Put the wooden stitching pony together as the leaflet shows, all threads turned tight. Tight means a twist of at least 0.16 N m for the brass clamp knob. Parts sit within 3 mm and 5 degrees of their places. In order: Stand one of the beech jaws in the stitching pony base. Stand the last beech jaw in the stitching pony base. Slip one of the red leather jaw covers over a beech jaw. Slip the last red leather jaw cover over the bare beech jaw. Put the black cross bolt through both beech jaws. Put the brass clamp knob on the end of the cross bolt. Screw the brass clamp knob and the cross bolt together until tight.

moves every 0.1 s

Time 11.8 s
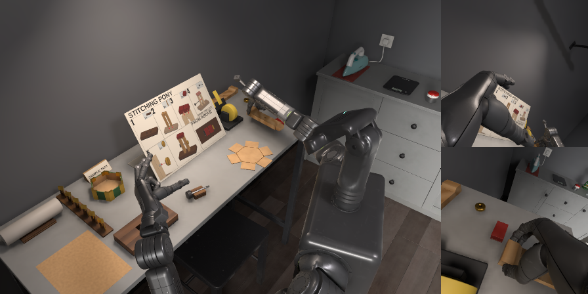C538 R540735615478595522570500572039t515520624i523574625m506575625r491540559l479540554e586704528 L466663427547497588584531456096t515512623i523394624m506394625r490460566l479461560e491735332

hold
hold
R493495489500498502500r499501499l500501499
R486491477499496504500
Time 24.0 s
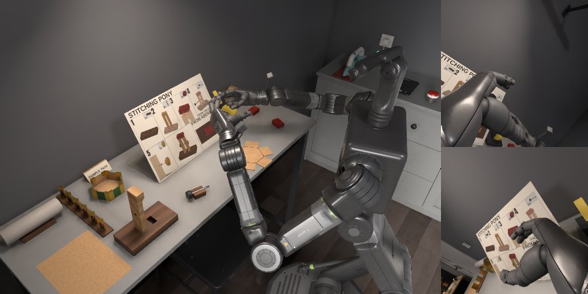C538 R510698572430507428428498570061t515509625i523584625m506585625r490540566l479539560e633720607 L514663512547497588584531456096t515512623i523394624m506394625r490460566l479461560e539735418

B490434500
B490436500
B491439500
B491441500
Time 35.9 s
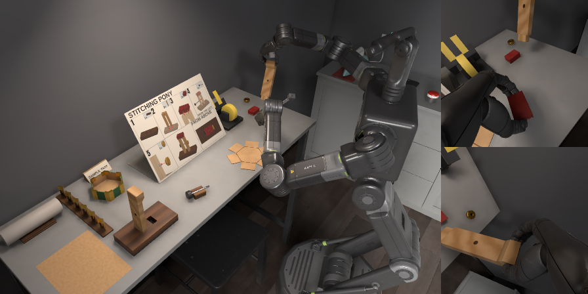C538 R562693652534587535418510556039t515520624i524574625m506574625r490542556l478542551e637672646 L559735580533593517547500412047t515484625i523422625m506422625r490457556l478458551e551722479

B503555495
B503559494
B503562494
B503564494
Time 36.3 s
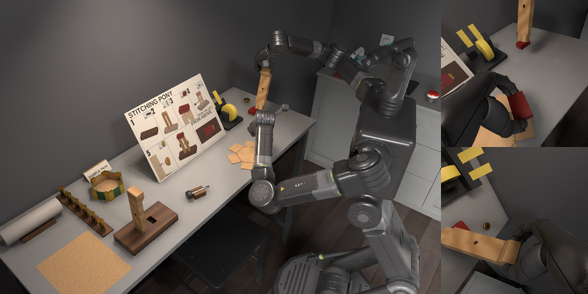C538 R553693631535587535419510557039t515520624i524574625m506574625r490542556l478542551e629672625 L549735559534593517545500411047t515484625i523422625m506422625r490457556l478458551e540722459

B503566494
B503568493
B504571493
B504573493
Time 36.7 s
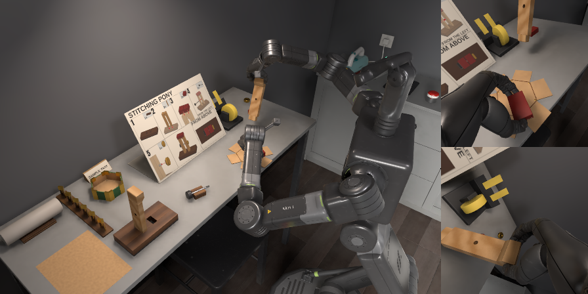C538 R544693607535587534420510559039t515520624i524574625m506574625r490542556l478542551e619672599 L538735535534593516543500410047t515484625i523422625m506422625r490457556l478458551e527722435

Lt501482497i500507499m499509498 B504575493
B504576493
B504577493
B504577492
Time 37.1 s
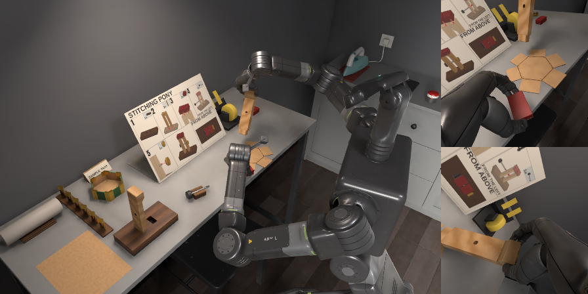C538 R531693579536587533421510561039t515520624i524574625m506574625r490542556l478542551e607672571 L524735508534593516542500409047t515484625i524421625m506422625r490457556l478458551e512722409

B504577492
B504577492
B504577493
B504577493
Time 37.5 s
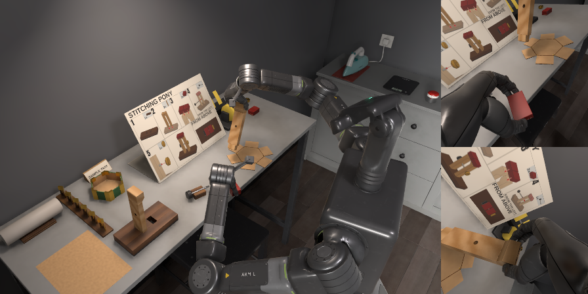C538 R519693553537587532422510562039t515520624i524574625m506574625r490542556l478542551e595672543 L511735482535593515540500408047t515484625i524421625m506422625r490457556l478458551e496722383

B504576493
R500498497 B504574492
B504572493
Ri497478494m500481494r500501500 B503570493
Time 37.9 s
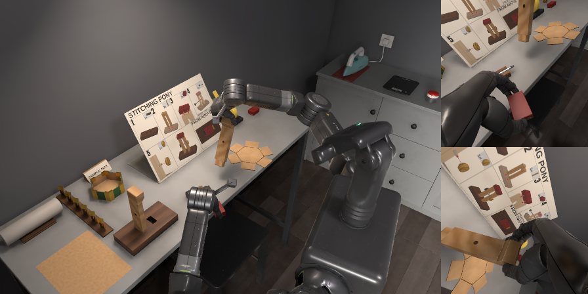C538 R507693527537587532424510564039t515520624i524574625m506574625r490542556l478542551e582672516 L497735457535593514538500407047t515484625i524421625m506422625r490457556l478458551e479722358

B503568493
B503565493
B504563494
B503560495
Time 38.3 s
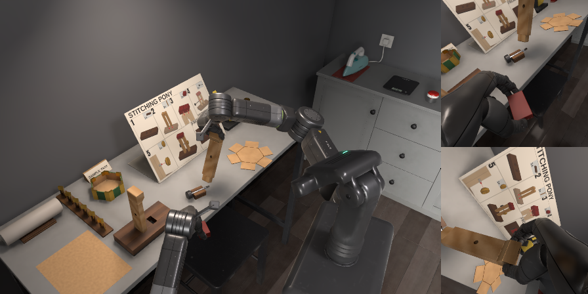C538 R496693506538587531425509565039t515520624i522574625m506574625r490543556l478542551e571672492 L484735435535593513536500407047t515484625i524421625m506422625r490457556l478458551e465722336

B503557495
B502553495
B502549495
B502544495
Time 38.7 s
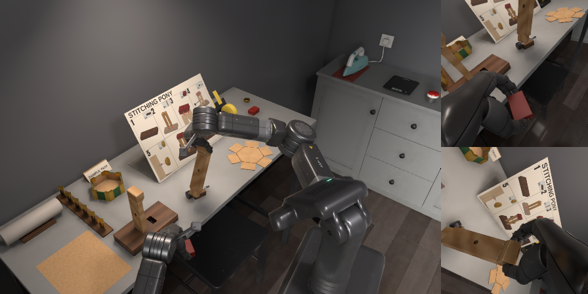C538 R486693488538587530426510566039t515520624i522574625m506574625r490543556l478542551e561672473 L474735417535593513535500406047t515484625i524421625m506422625r490457556l478458551e453722319

B502541496
B502536496
B502532497
B501526497
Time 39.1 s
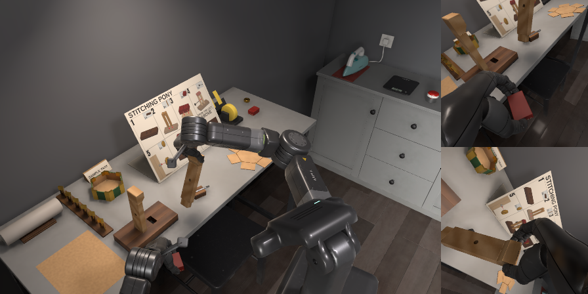C538 R480693476539587530427510567039t515520624i522574625m506574625r490543556l478542551e554672459 L467735406536593513534500406047t515484625i524421625m506422625r490457556l478458551e444722307

B501522498
B501517498
Rt502539486i499478494 B501512499
B500507499
